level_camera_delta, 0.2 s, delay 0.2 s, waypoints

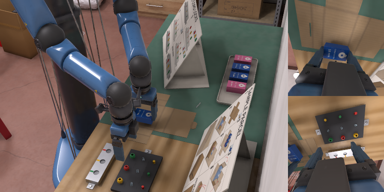R -116 918 833, 0 100 0, -36 0 -93, 94. L -60 960 1029, 0 100 1, 94 0 -35, 74. Base. Camera 1012, -4 65 76, 100 6 0

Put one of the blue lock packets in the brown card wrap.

R500500500500500499500 L500524499499501499514 B500500501
